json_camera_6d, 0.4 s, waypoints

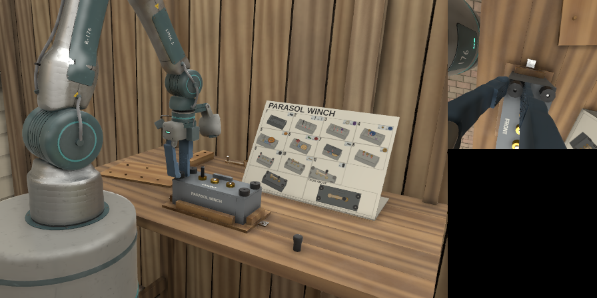R -115 64 1122, -4 96 27, 59 -20 78, 26. Base. Camera 465, 4 -96 -27
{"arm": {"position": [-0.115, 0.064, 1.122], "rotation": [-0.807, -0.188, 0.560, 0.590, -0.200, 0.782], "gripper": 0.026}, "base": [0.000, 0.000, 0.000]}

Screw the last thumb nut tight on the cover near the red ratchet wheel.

{"arm": {"position": [-0.109, 0.069, 1.112], "rotation": [-0.003, -0.273, 0.962, 0.999, 0.032, 0.012], "gripper": 0.021}, "base": [0.000, 0.000, 0.000]}
